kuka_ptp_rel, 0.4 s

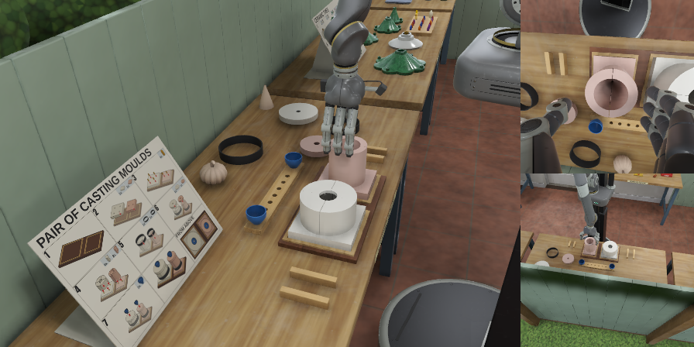R joints -2 39 22 130 -62 26 -36, 424 128 1005, 2 -8 -100, -21 97 -9, 126, tips 0 -74 176, 30 75 178, 0 75 178, -30 75 178. Torso joints 980. Base. Camera -64 1173 1619, 51 -67 -54, -82 -57 -7

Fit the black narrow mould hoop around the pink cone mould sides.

PTP_REL {A1 14.87, A2 0.00, A3 2.03, A4 -2.44, A5 2.73, A6 1.16, A7 -17.79}
GRIP(132.5)
SET_thumb({thumb_x 0.0, thumb_y 0.1, thumb_z 0.4})
